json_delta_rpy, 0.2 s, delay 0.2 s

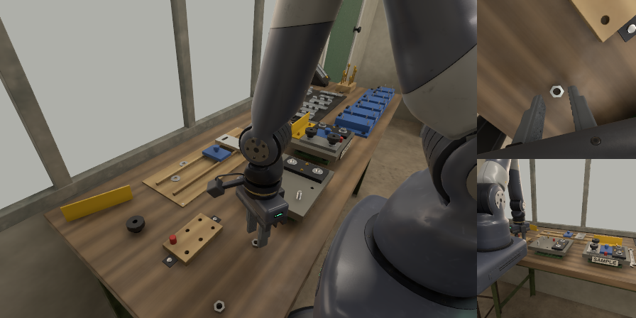R 318 43 30, 0 0 -100, 90 -44 0, 32. Base. Camera 157 352 438, 48 -69 -54, -81 -58 2

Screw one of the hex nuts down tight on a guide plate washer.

{"arm": {"position": {"x": 0.0, "y": -0.4, "z": -7.4}, "rotation": {"roll": 0.0, "pitch": 0.1, "yaw": 5.1}}}
